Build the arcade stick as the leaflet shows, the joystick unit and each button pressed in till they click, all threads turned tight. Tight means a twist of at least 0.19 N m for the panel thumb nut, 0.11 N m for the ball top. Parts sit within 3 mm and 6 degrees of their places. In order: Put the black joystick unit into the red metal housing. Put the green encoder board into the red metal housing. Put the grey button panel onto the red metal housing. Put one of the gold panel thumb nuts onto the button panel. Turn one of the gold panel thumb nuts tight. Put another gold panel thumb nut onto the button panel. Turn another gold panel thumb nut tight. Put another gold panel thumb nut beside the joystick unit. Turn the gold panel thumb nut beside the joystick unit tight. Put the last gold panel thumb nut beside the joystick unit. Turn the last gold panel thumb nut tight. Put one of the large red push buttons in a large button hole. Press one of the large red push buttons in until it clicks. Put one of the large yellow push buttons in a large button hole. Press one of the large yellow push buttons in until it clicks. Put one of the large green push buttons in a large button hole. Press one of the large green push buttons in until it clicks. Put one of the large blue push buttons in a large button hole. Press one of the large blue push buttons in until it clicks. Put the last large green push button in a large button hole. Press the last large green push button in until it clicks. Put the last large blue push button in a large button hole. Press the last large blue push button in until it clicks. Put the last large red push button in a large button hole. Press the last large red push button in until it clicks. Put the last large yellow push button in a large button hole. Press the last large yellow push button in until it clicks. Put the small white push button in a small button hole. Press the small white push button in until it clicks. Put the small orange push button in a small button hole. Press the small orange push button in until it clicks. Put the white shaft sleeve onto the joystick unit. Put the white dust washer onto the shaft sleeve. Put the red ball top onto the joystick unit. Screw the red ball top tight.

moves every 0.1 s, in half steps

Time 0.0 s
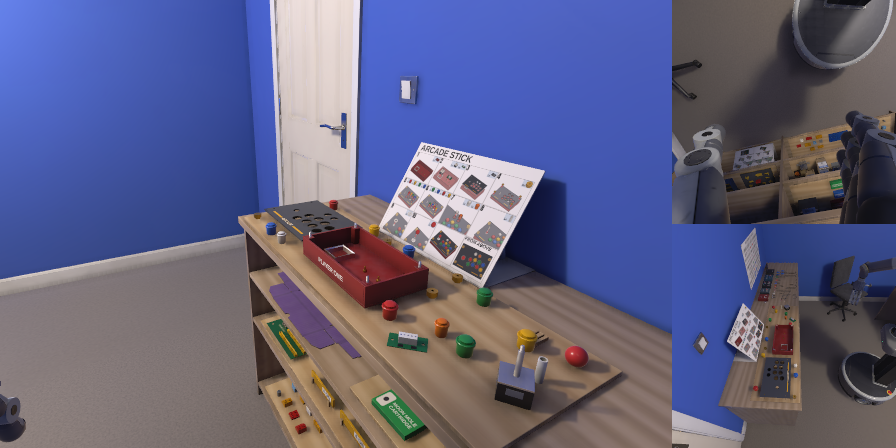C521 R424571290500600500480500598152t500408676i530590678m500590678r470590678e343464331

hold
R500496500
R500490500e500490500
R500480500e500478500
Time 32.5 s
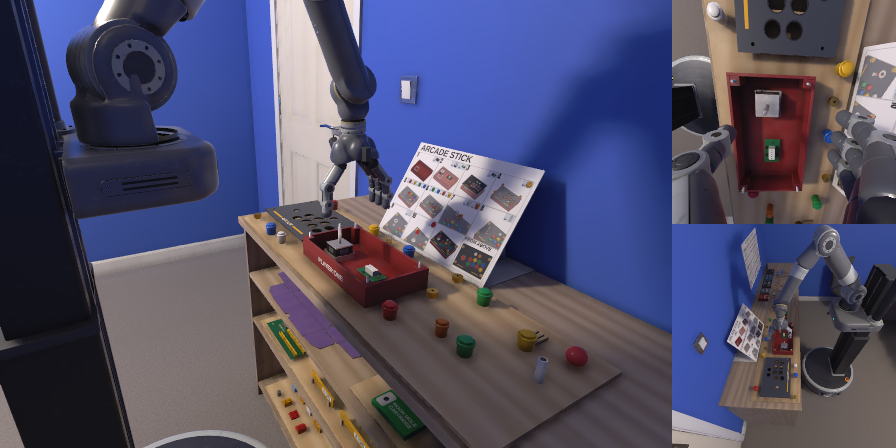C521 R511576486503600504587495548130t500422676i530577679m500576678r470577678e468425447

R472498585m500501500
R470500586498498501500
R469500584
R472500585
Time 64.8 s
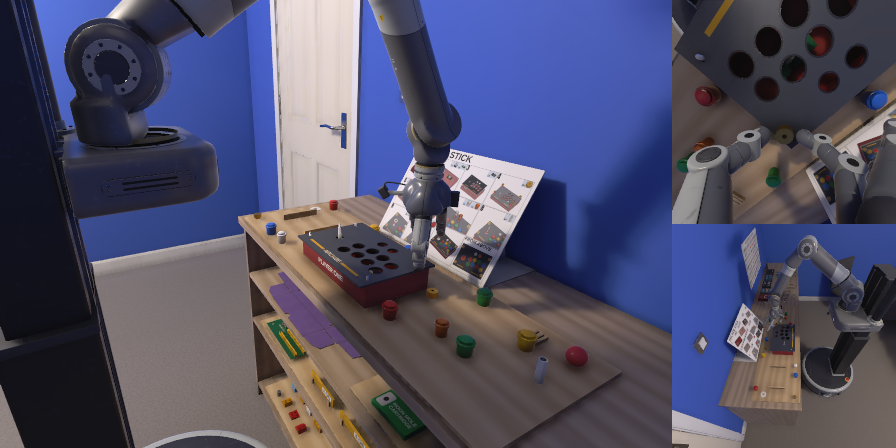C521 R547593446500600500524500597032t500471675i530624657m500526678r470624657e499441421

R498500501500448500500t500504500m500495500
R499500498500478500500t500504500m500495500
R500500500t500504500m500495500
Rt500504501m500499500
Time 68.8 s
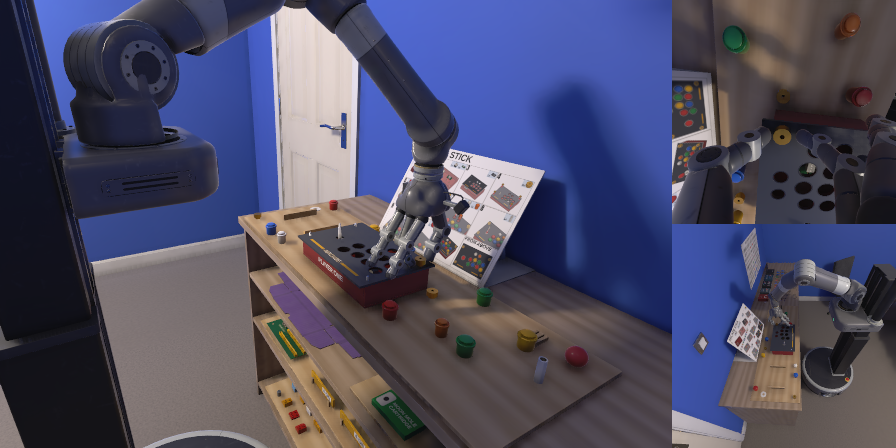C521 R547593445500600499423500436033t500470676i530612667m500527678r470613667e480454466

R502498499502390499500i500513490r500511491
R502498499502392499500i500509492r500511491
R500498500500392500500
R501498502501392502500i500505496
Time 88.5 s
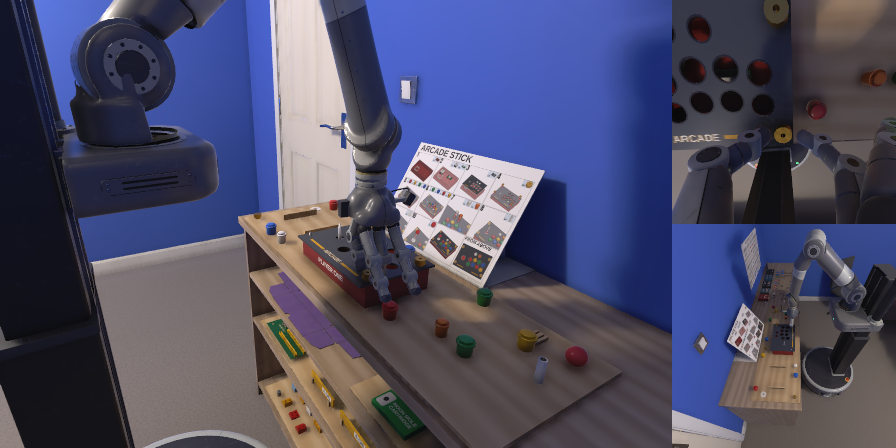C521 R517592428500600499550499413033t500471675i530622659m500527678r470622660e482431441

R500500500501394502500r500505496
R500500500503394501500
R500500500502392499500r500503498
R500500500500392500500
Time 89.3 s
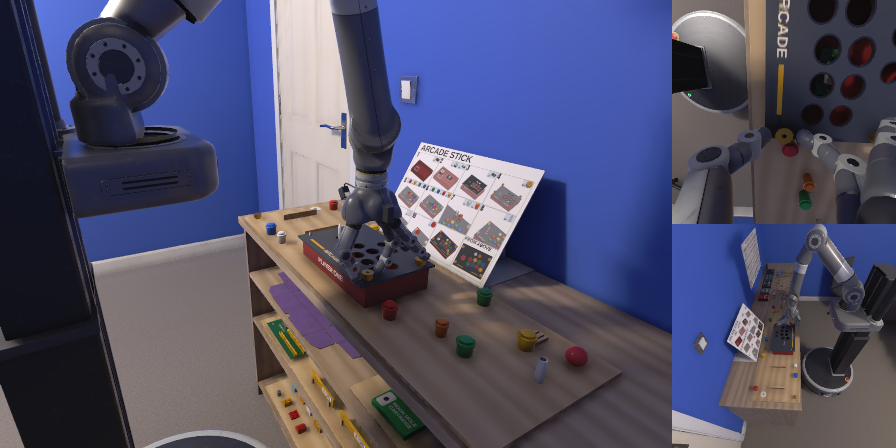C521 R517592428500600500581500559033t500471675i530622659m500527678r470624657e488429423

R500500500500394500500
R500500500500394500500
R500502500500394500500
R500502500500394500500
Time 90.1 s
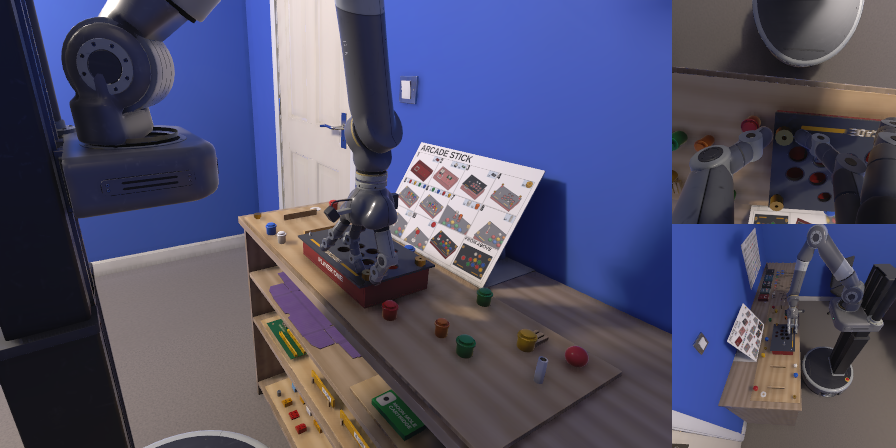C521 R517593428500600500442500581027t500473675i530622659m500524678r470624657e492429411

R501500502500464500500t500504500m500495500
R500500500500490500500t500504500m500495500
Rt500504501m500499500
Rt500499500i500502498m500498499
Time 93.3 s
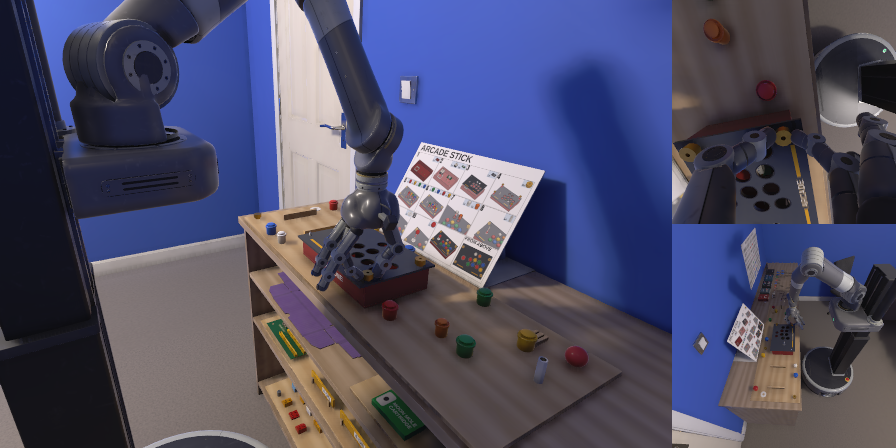C521 R517593428500600500402500482018t500478675i530602674m500519677r470600675e473442463

R498498501500568500500t500518493i500499500m500473488
R498498501500538500500t500506498i500499500m500490497
R498500501500512500500t500499500i500501500m500501500
R500500500500502500500t500498500m500502500
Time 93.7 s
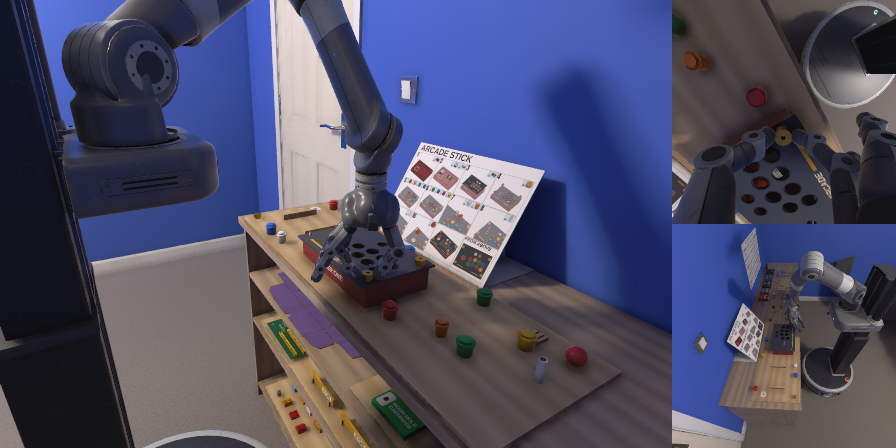C521 R517593428500600500400500507022t500476675i530602673m500521678r470600675e471445466

R500500500500498500500t500497500m500503500
R500500500500474500500t500496500m500503500
R499498498500444500500t500495500i500507495m500505500r500512493
R499498498500418500500t500497500i500516489r500518488
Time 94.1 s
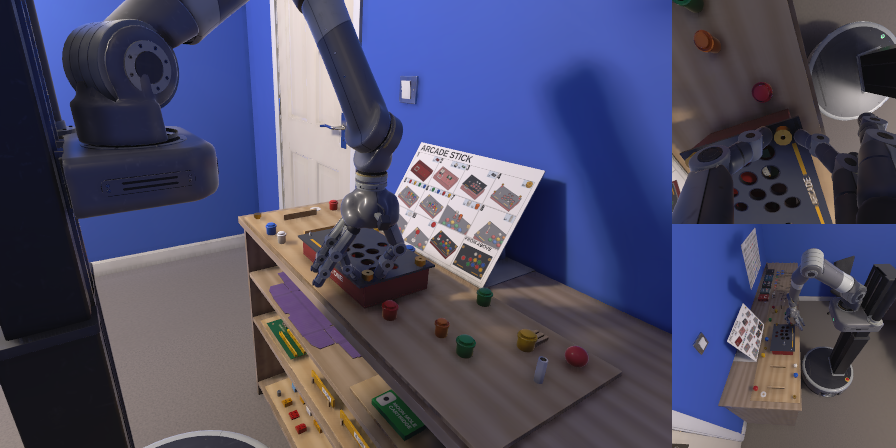C521 R517593428500600500402500478030t500471675i530606672m500525678r470606671e472443464

R500498500500400500500i500515489r500517488
R500498500500392500500i500514489m500502500r500513490
R500498500500392500500i500505496r500509493
R500500500500392500500i500505496
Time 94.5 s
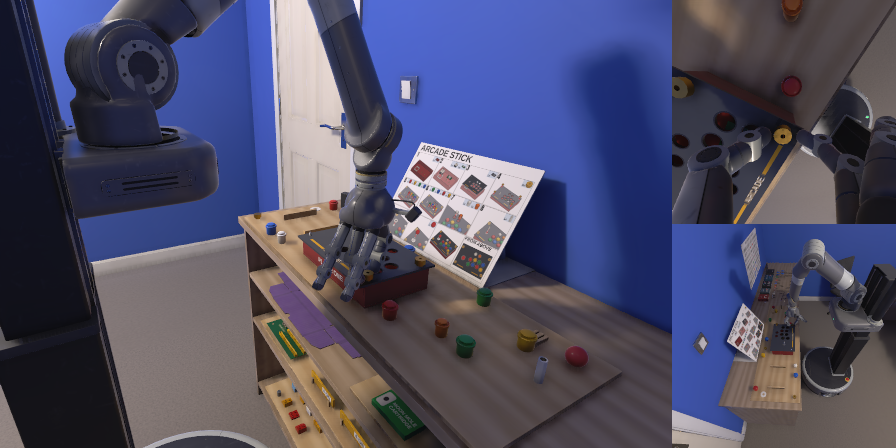C521 R517593428500600500450500414033t500471675i530619662m500527678r470623658e476437455

R502500499500392500500i500505496r500502498
R502498499501392502500i500505496
R500498500501392502500r500502498
R500498500502394499500r500503497
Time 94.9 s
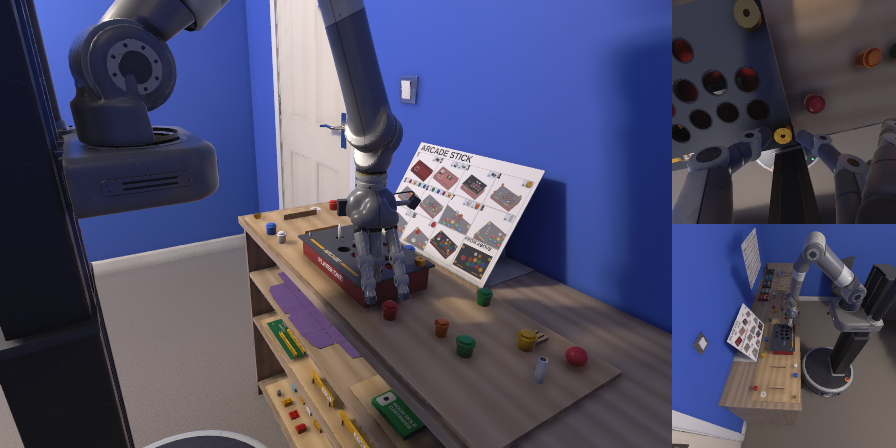C521 R517593428500600500531500405034t500471675i530624658m500528678r470622659e481433444

R500498500502394499500
R499500498501392502500
R500500500501392502500r500504496
R501500502500394500500
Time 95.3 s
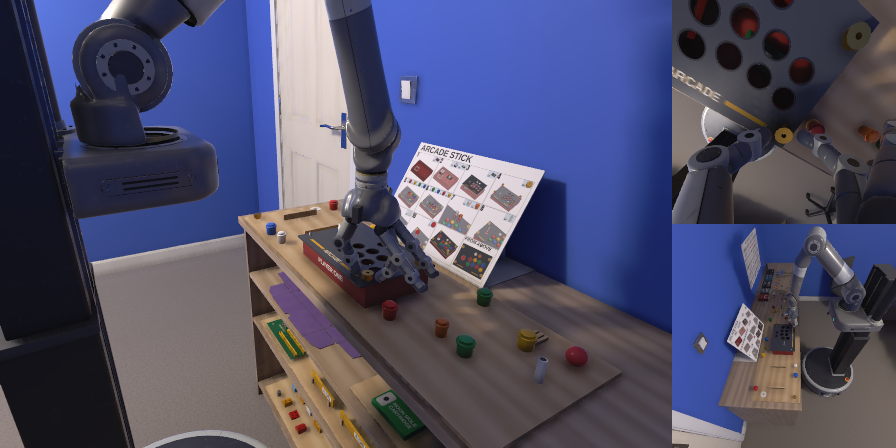C521 R517592428500600500591500459034t500471675i530624657m500528678r470622659e485430433

R500500500500394500500
R498500501500394500500
R500500500500394500500
R500500500501394502500
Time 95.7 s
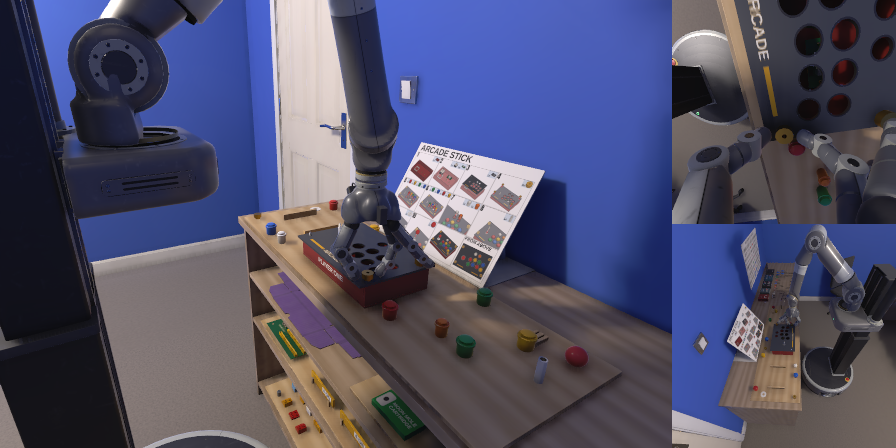C521 R517593428500600500592500540034t500471675i530624657m500528678r470622659e487429426

R500500500501392502500
R500500500500392500500
R500500500500394500500
R500500500500394500500
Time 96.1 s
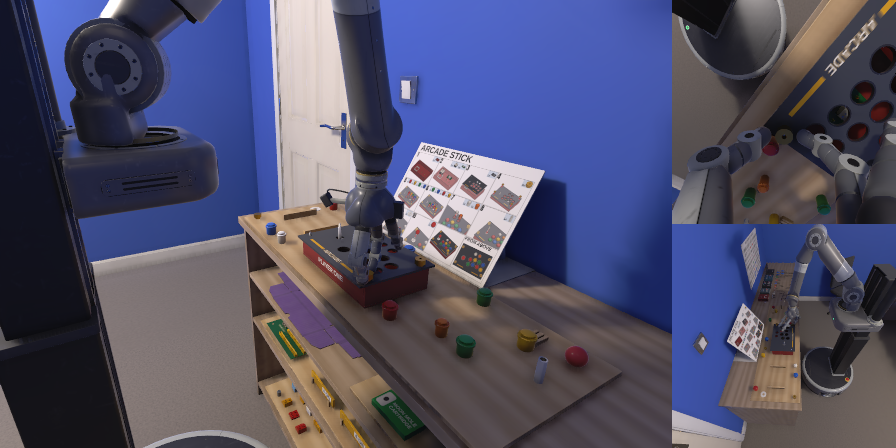C521 R517593428500600500531500595034t500471675i530624657m500528678r470622659e489429419

R500500500500394500500
R500500500500394500500
R500502500500398500500t500503500m500496500r500503498
R499502498500412500500t500504500m500495500
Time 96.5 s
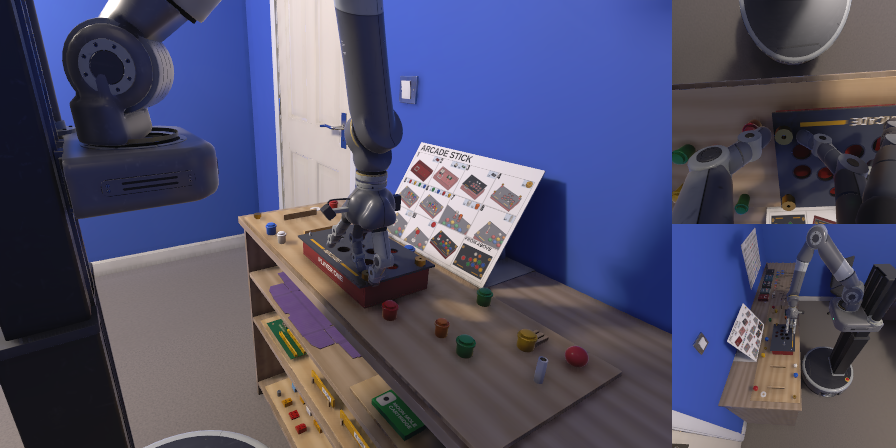C521 R517593428500600500453500588031t500472675i530624657m500526678r470623658e491429413

R499500498500432500500
R500500500500464500500t500504500m500495500
R500500500500490500500t500504500m500495500
Rt500504500m500495500
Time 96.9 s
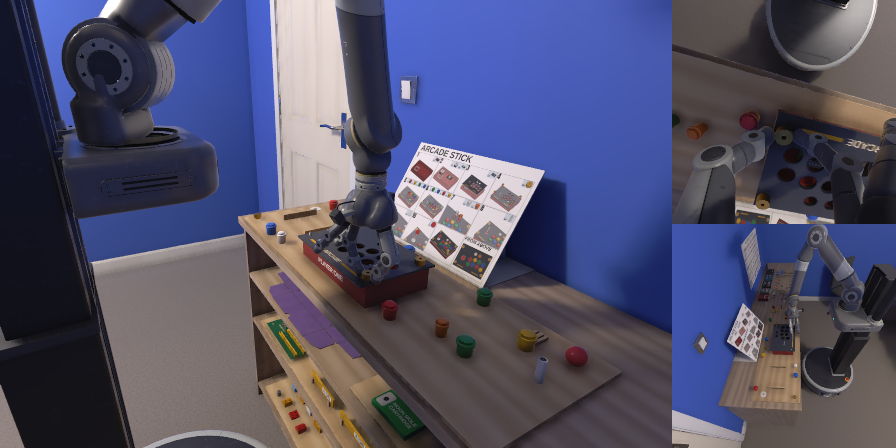C521 R517593428500600500433500574022t500476676i530624657m500522678r470624657e492430410

R500500500t500499500m500499499
R500500500500506500500t500508497i500497502m500485494r500497503
R500500500500528500500t500517493i500494505m500472487r500493506
R500500500500556500500t500524489i500493506m500463481r500493506
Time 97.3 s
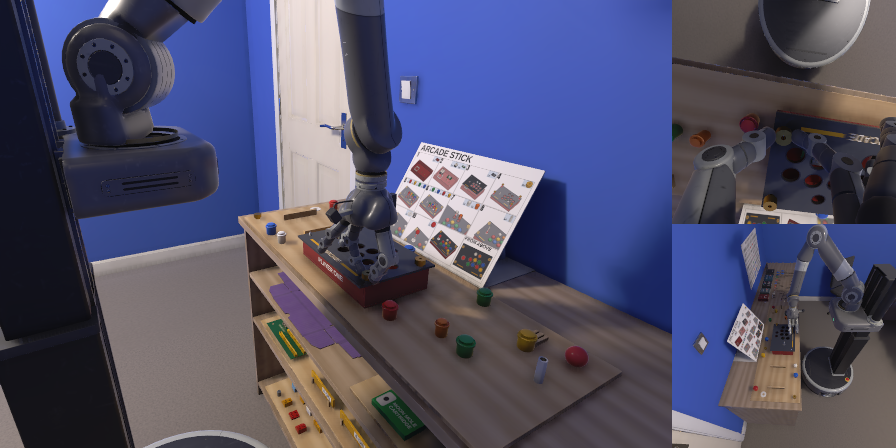C521 R516593428500600500445500584019t500477675i530620660m500519677r470620661e492430411

R502500499500582500500t500523490i500492506r500492506
R502498499500600500500t500523490i500492506r500492506
R502498499500606500500i500492506r500492506
R502498499500608500500i500492505r500492505
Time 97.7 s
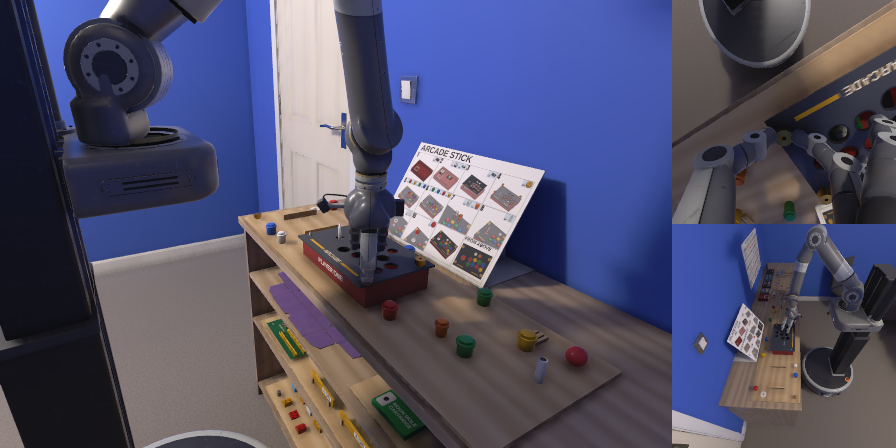C521 R516593428500600500518500598018t500478674i530611668m500519677r470611668e491429416

R502498499500608500500i500492505r500492505
R503498498500608500500i500492505r500492505
R501498497498608501500i500492505r500492505
R501498497498608501500
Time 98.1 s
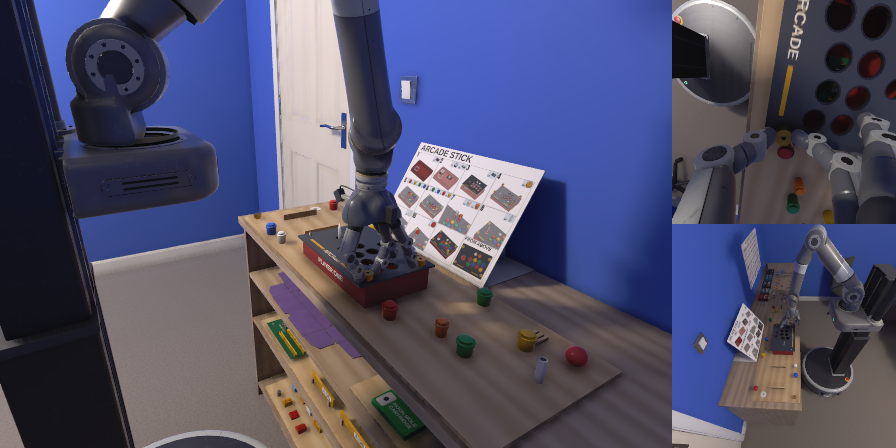C521 R517593429500600500585500552018t500478675i530601674m500519677r470601674e489429422

R501500497499608498500
R500500496499608498500
R500498496500608500500e487502541
R500498496499608503500
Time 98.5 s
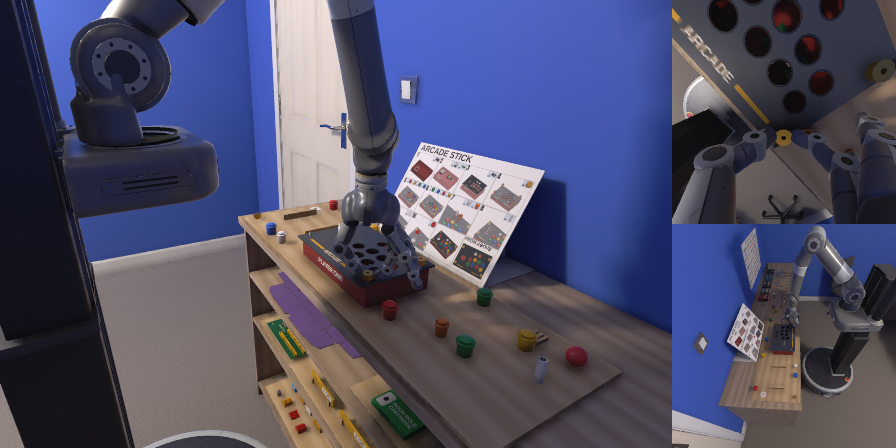C521 R517593428500600500596500472018t500478675i530599675m500519677r470599675e487430429

R498500497498606501500
R498500497500606500500
R498498497500608500500
R496500498498608501500
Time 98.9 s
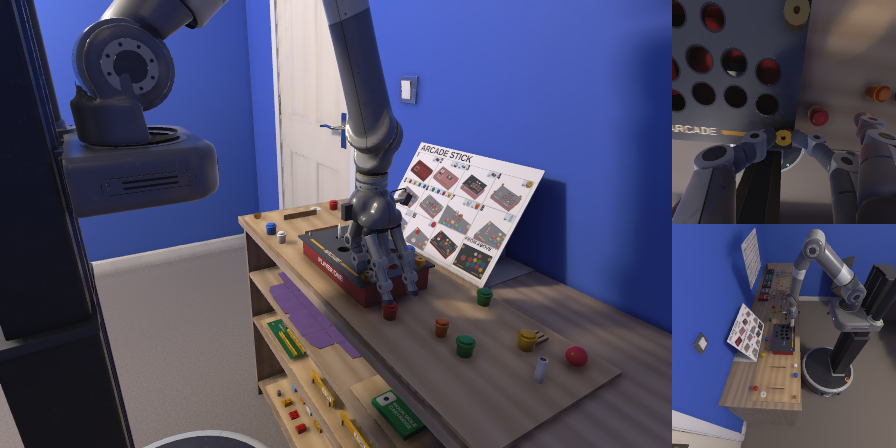C521 R517593428500600500544500410018t500478675i530599675m500519677r470599675e484432439

R496500498498608501500
R496498498500608500500
R496500498500606500500
R495500499500606500500
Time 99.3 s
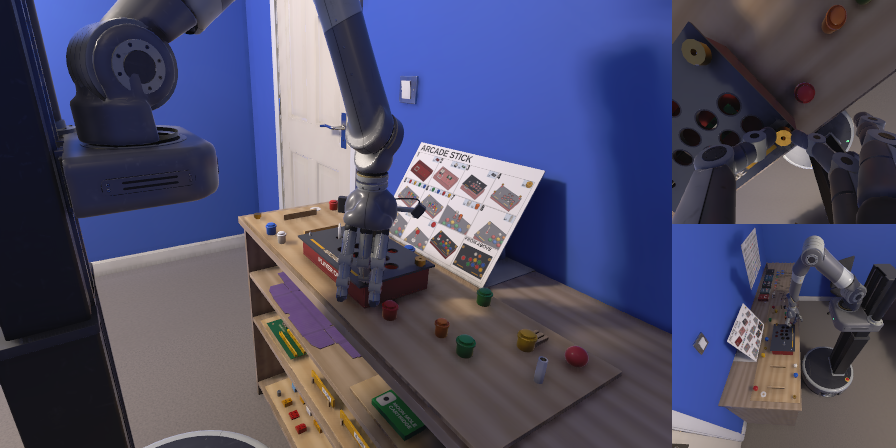C521 R517593428500600500463500407018t500478675i530599675m500519677r470599675e479435450

R495500499500608500500
R496500500498608501500
R496500500498608501500
R496500500500604500500
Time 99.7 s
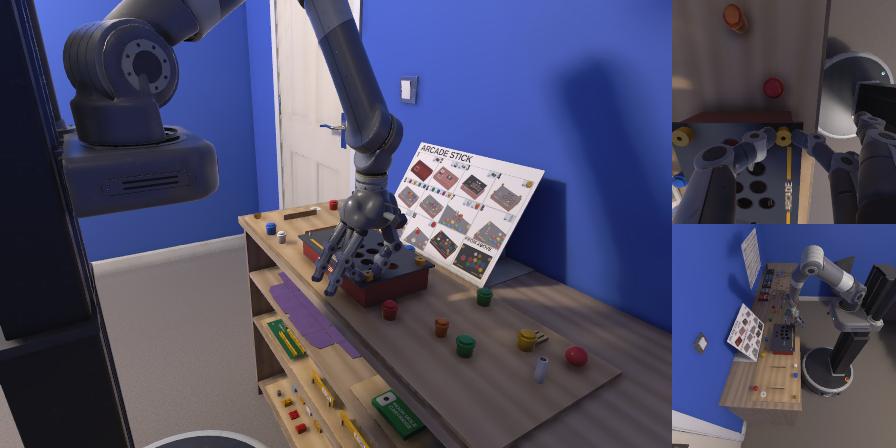C521 R517593428500600500406500465017t500478675i530599675m500519677r470599675e474441461

R498500501500588500500
R498500501500568500500t500517493m500473488
R498498501500540500500t500506498m500490497
Rt500499500m500501500
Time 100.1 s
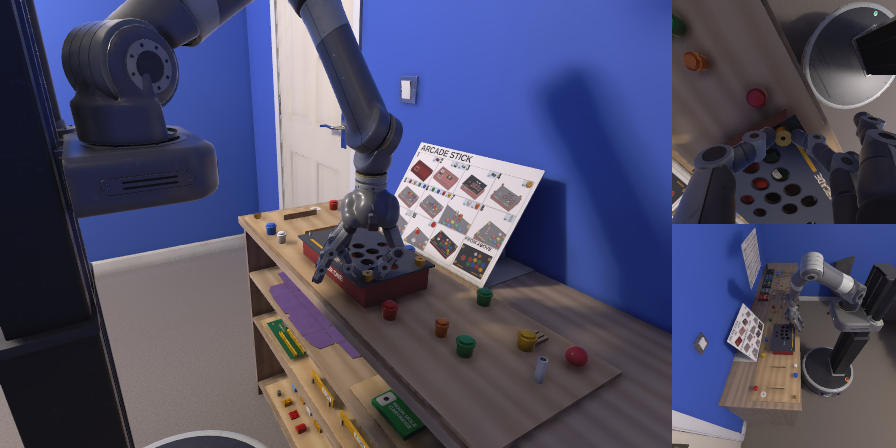C521 R517593428500600500400500507019t500477675i530599675m500519678r470599675e471445467

R498500501500502500500t500498500m500502500
R498500501500496500500t500497500m500503500
R500500500500472500500t500496500m500503500
R500500500500444500500
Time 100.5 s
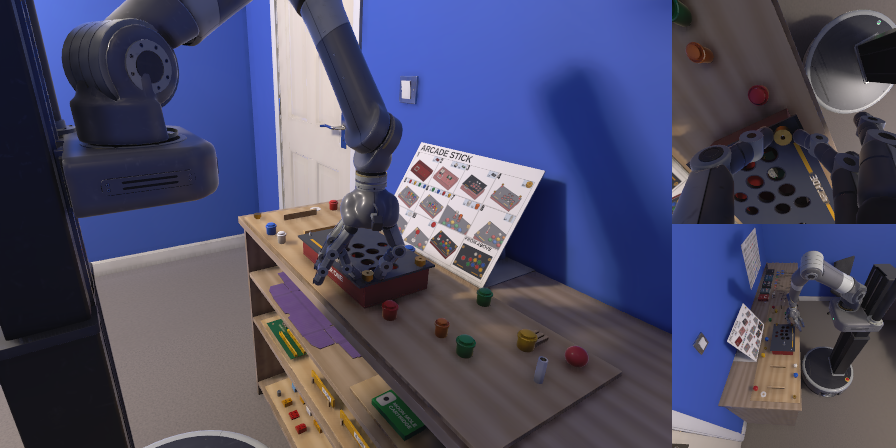C521 R517593428500600500400500493027t500473675i530599675m500523678r470599675e472445466

R500498500500418500500
R500498500500398500500i500512493m500503500r500511493
R501498497500392500500t500499500i500515491m500503500r500515491
R501498497501392502500i500514491m500503500r500515490
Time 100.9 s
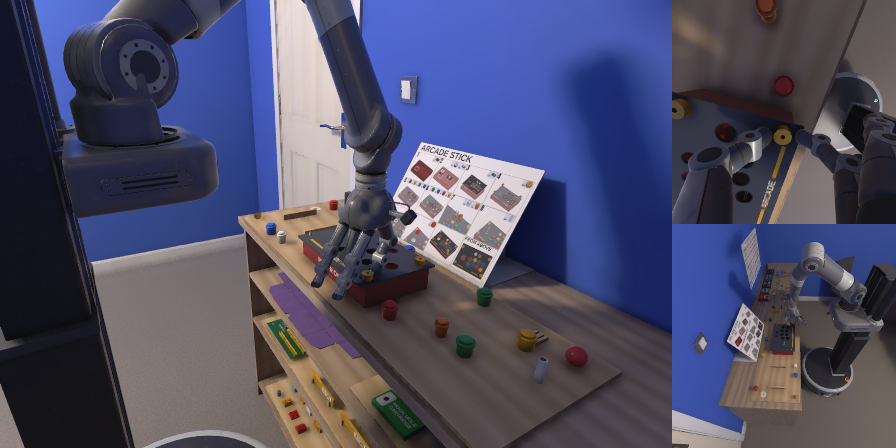C521 R517593428500600500433500425031t500472675i530611668m500526678r470611668e475439458

R500498500501390502500i500510493r500513491
R501498502502390499500t500499500r500505495
R500498500502392499500i500505496r500507495
R499500498500392500500i500506494
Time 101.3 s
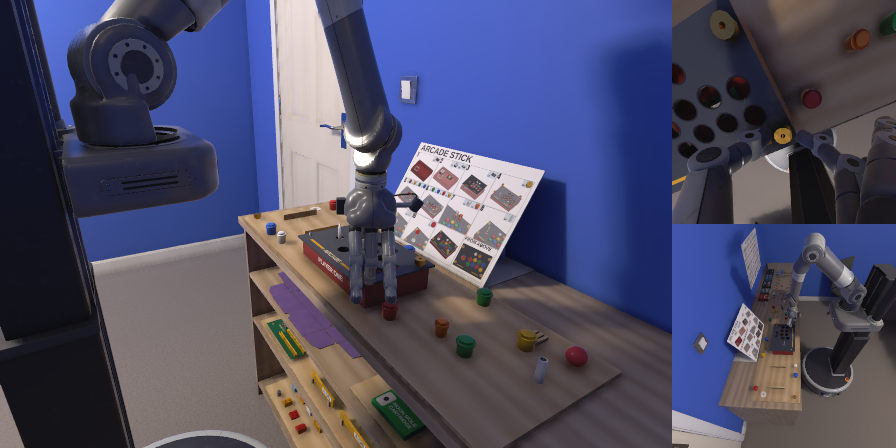C521 R517593428501600500512500401033t500471675i530619662m500527678r470618663e480434447

R500500500501392502500i500506494r500505496
R501498502501392502500r500506495
R500500500500392500500i500503497
R500500500500392500500i500506495
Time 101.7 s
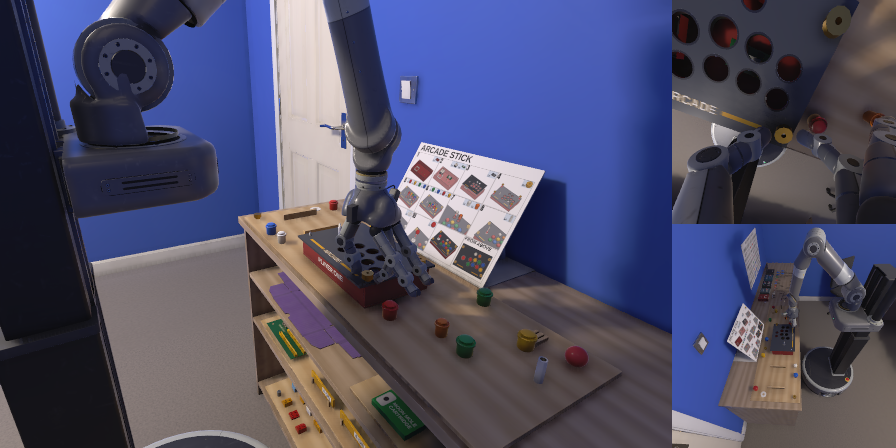C521 R517593428500600500582500443033t500471675i530618663m500527678r470624658e484431436

R500500500501392502500
R500500500501392502500i500505496
R500500500500392500500i500503497
R500500500500392500500
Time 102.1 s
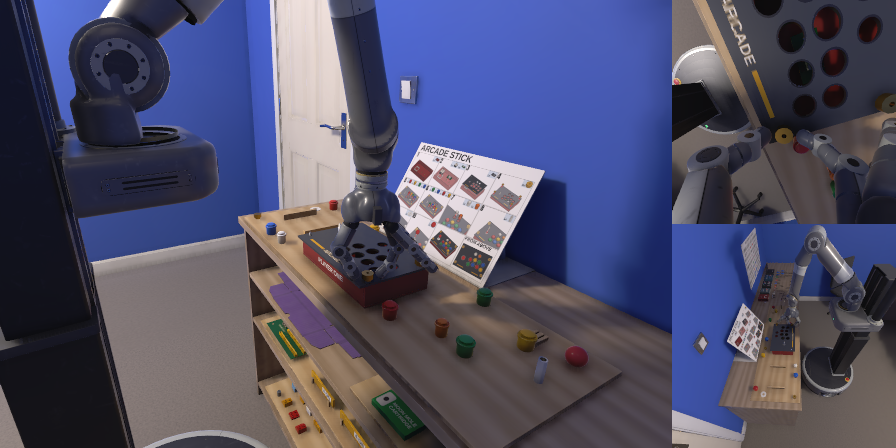C521 R517593428500600500597500524033t500471675i530624658m500527678r470624657e487429428

R500500500500392500500
R500500500500394500500
R500502500501394502500
R500502500501396502500t500503500m500496500
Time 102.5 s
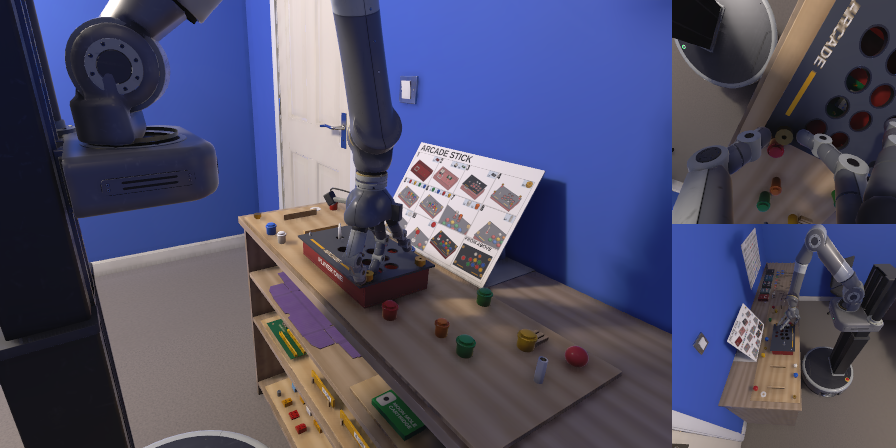C521 R517593428500600500547500588033t500471675i530625657m500527678r470624657e489429421

R502500499500410500500
R500500500500432500500t500503500m500496500
R500500500500464500500t500503501m500496500
R500500500500490500500t500503501m500496501
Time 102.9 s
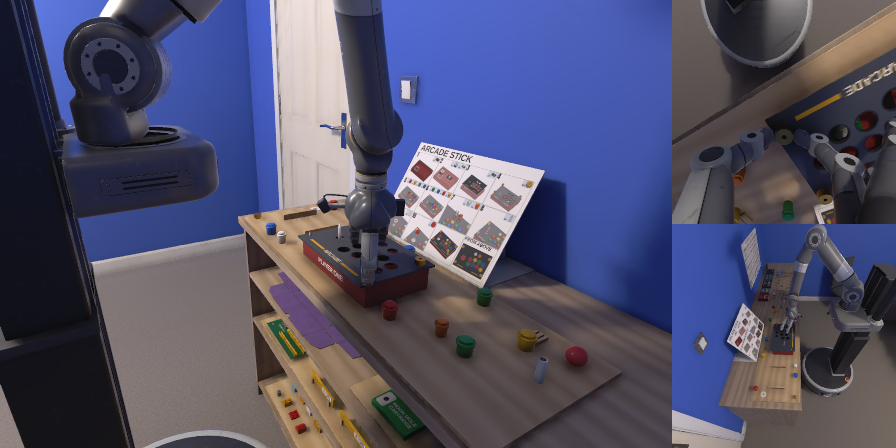C521 R517593428500600500506500600025t500474676i530625657m500522678r470624657e490429417

Rt500504500m500496500
Rt500505500m500501500
R499500498500506500500t500501500m500498499
R499500498500530500500t500509497i500496503m500483494r500498501
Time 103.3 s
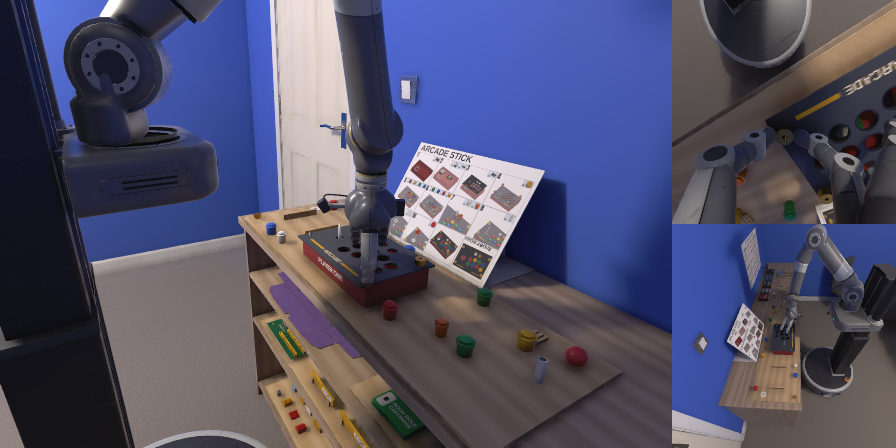C521 R517593428500600500511500599022t500477676i530625657m500522678r470624657e490429417

R500500500500558500500t500517493i500493506m500469487r500495504
R500500500500586500500t500524489i500493506m500461480r500492507
R501500497500606500500i500492506r500493506
R501500497500614500500i500492506m500462480r500494504
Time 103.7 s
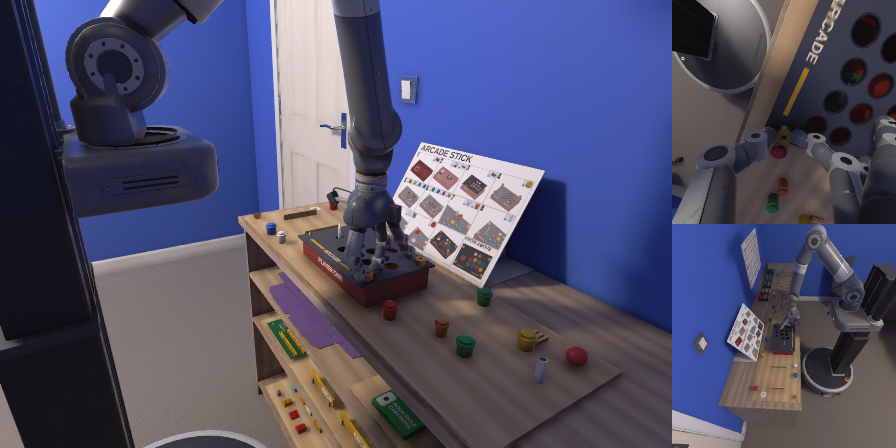C521 R517593428500600500572500570017t500479675i530616664m500519678r470613667e489429421

R501498497500614500500t500523490i500492506r500495504
R501498497500614500500i500492505r500497502
R501500497498614501500i500492505
R500500496498614501500i500492505
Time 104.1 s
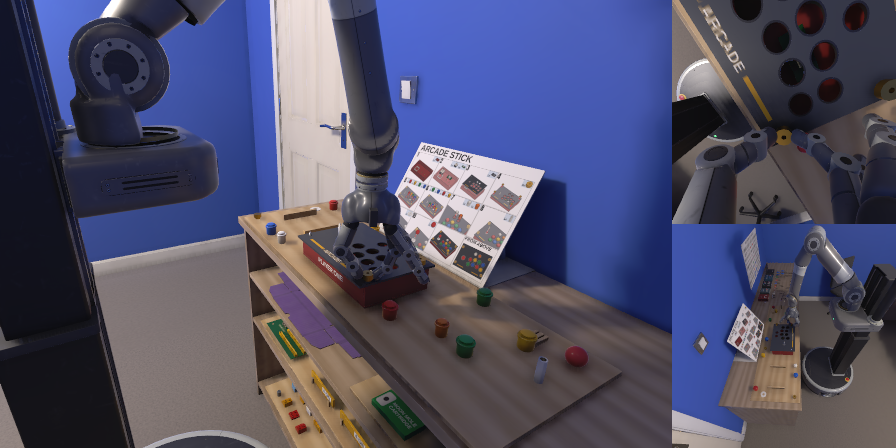C521 R517593428500600500599500489016t500479675i530606671m500519678r470608670e487430428

R500498496500614500500i500492505r500498501
R498500497500614500500i500493504
R498500497498614501500r500497502
R498500497498614501500r500497502
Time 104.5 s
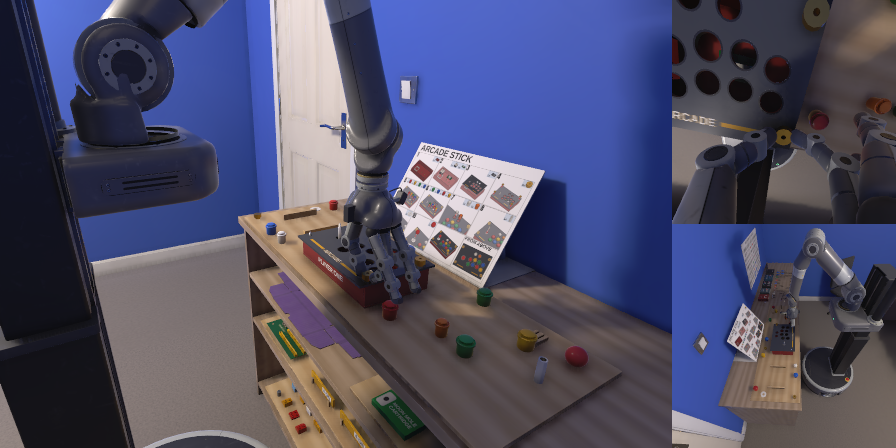C521 R517593428500600500555500416016t500479675i530599675m500518678r470606672e484431436

R496500498500614500500
R496500498500614500500t500524489i500498500m500463481r500499500
R496500498498610501500
R497500499498594501500i500498501r500499500
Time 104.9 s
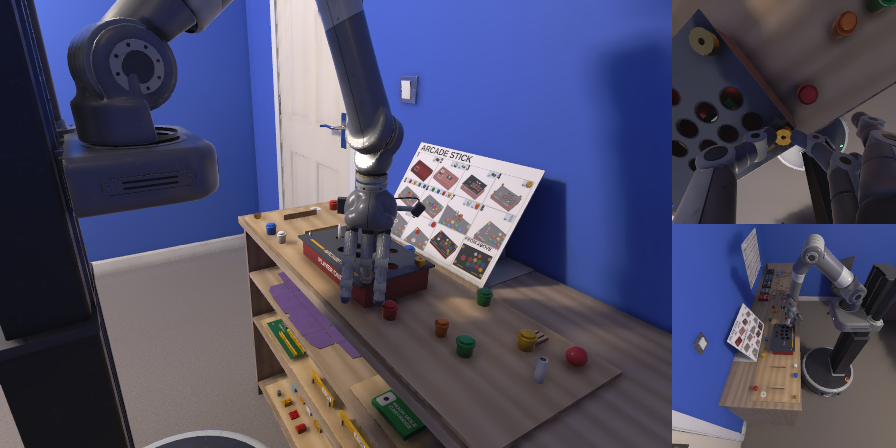C521 R517593428500600500474500404016t500479675i530596675m500518678r470604672e480435448

R497500499500572500500i500498501r500496502
R499500498500540500500e488510526
Rr500496502
hold
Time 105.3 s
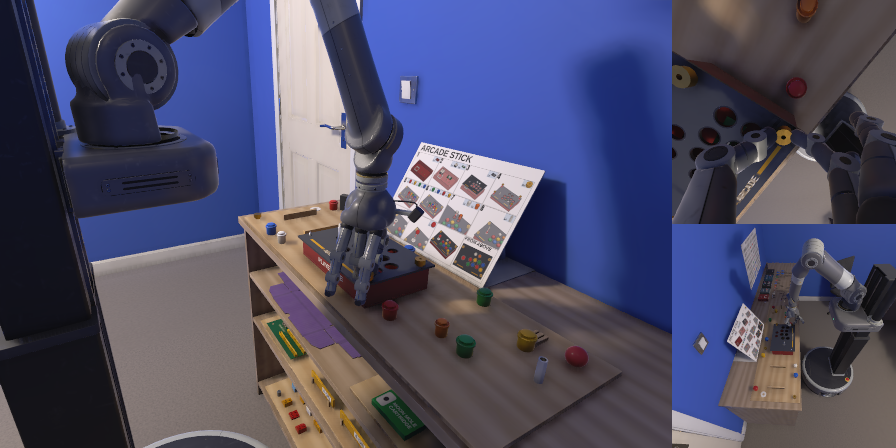C521 R517593428500600500450500413016t500479675i530595676m500518678r470599675e478437453

Rr500497501
R499498498500504500500
R497498499500528500500r500497501
R499500498500554500500
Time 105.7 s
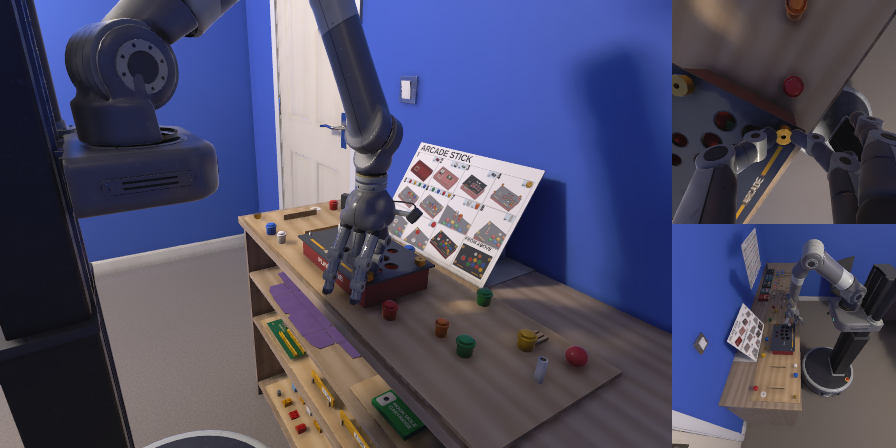C521 R517593428500600500438500421016t500478675i530594676m500518678r470596676e477438455

R499500498500566500500
R499500498500562500500
R499500498500538500500
R499500498500514500500
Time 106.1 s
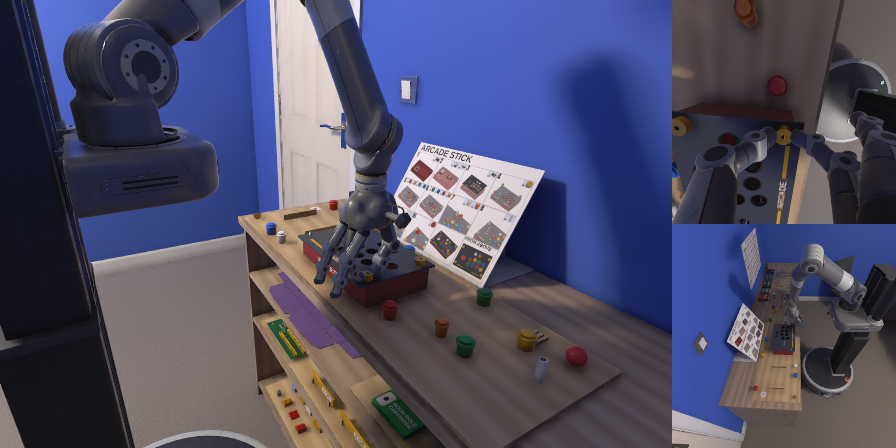C521 R517593428500600500415500447016t500478675i530594676m500518678r470595676e475440460

hold
hold
R499500498500510500500
R499500498500520500500
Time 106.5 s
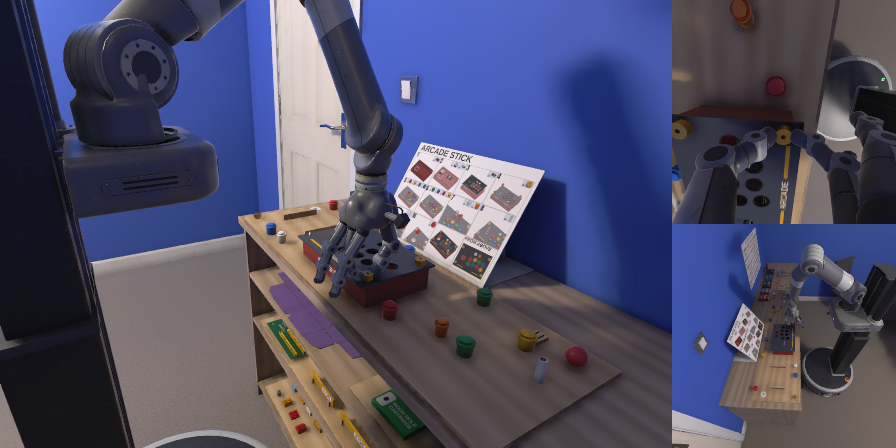C521 R517593428500600500413500451017t500478675i530594676m500518678r470595676e475441460

R499500498500522500500
R499500498500522500500
hold
R499500498500506500500
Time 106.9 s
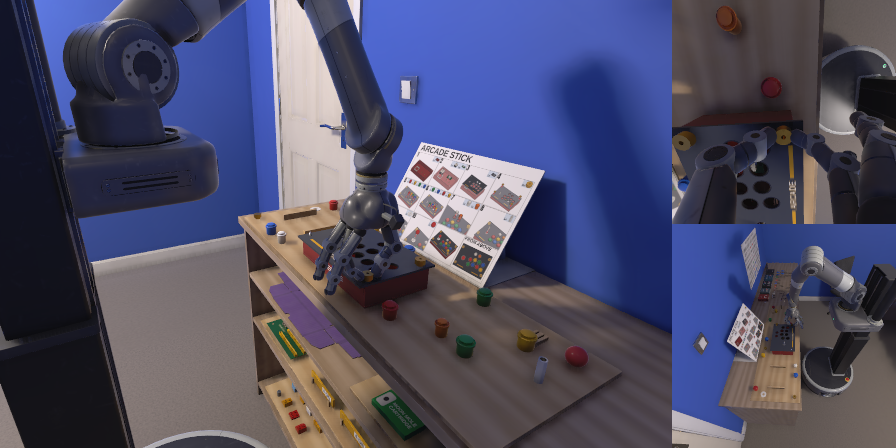C521 R517593428500600500408500461017t500478675i530594676m500518678r470595676e474442462

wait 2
Rt500513495m500481492
R499498498500500500500t500499500m500499500
Rt500499500m500501500
Rt500498500m500502500
Rt500497500m500503500
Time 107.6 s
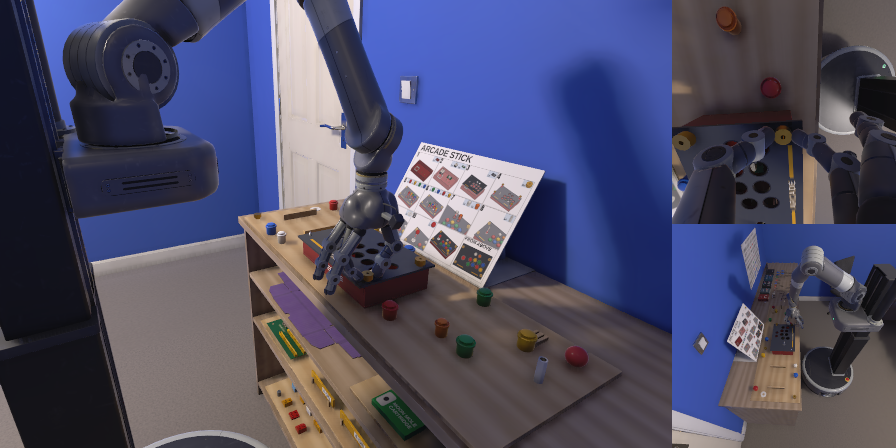C521 R517593428500600500408500461022t500475676i530594676m500520678r470595676e474441462

Rt500495500i500509496m500507500r500508496
Rt500494500i500519490r500517491
Rt500497500i500522486r500517490
Ri500518487r500516489
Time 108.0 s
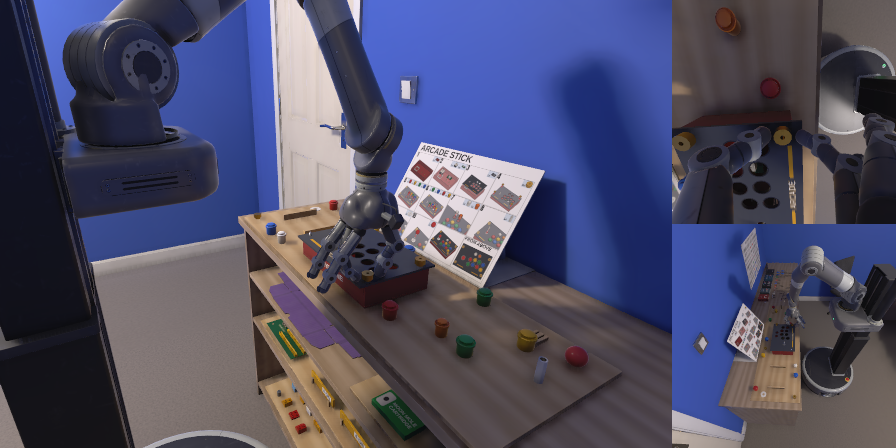C521 R517593428500600500408500461033t500470676i530611668m500527678r470610669e474441462

R500496500i500512491r500514490
R499488503i500508494r500510492
R493476511500490500500t500499500m500502500r500506495
R482462527500474500500
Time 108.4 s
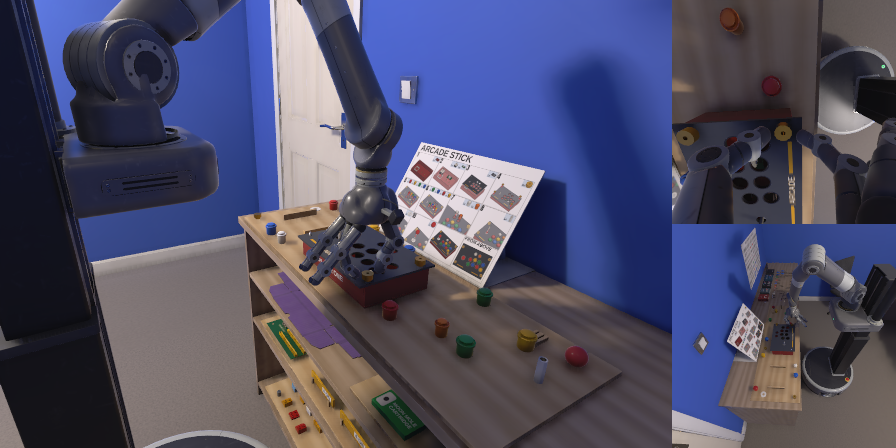C521 R516590429500600500409500458034t500470676i530624658m500527678r470623658e471439461

R469460549500454500500i500501499
R456470571500434500500r500501499
R447484586500422500500
R444494592500416500500
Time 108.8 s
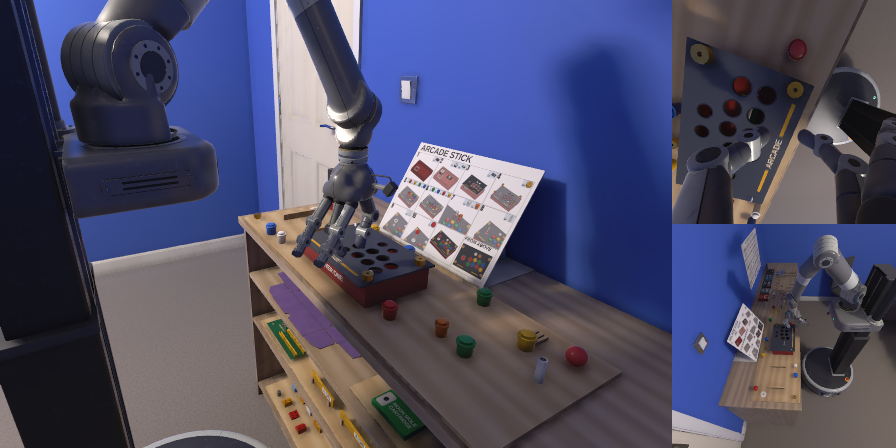C521 R507584444500600500437500422037t500469676i530623658m500529678r470624657e459430460

R440498594500414500500
R440500594500414500500
R442500593500412500500
R442500593501412502500
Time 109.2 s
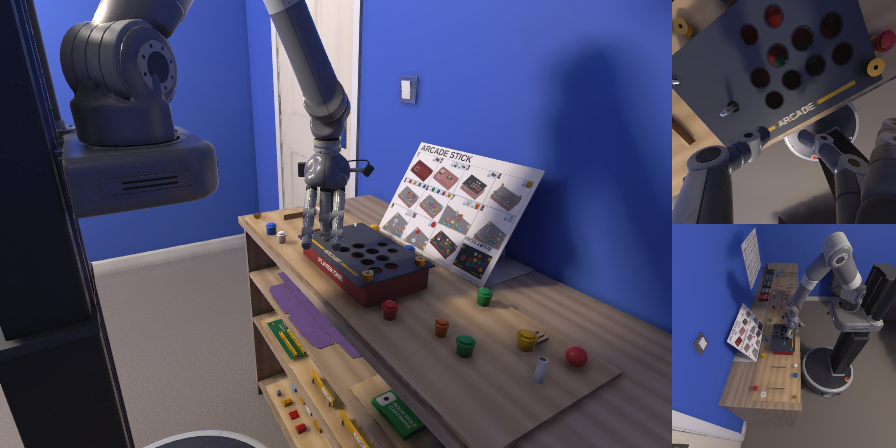C521 R494583464501600500500500400037t500469676i530623658m500529678r470624657e448427462

R442500593501414502500
R442500593501416502500
R441498596500414500500
R440498594500414500500
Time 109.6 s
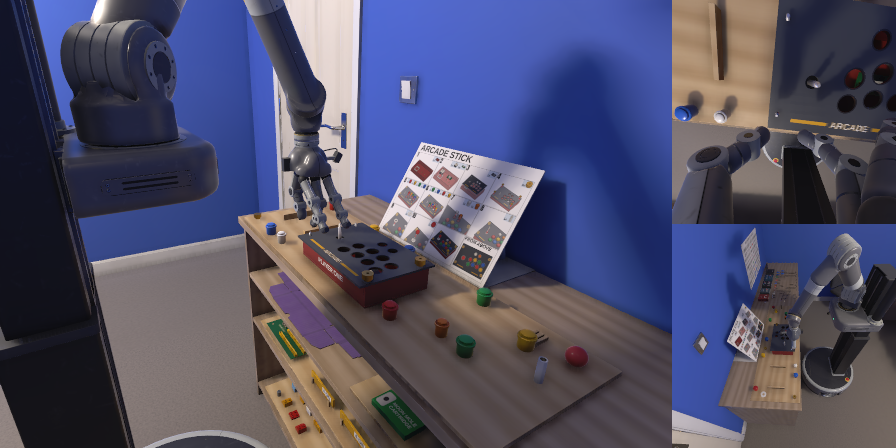C521 R481583485501600500563499422037t500469676i530623658m500529678r470624657e440427465

R441500592501414502500
R442500593501414502500
R443500595501414502500
R440500594501414502500
